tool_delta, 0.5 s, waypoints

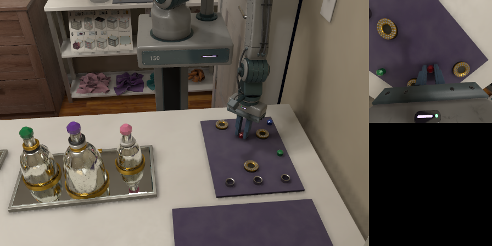R 187 742 855, -6 99 -9, -81 0 59, 18. Base. Camera 769, 0 63 77, 100 0 0

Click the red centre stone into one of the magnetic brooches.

R486477478500500500483 B500500500
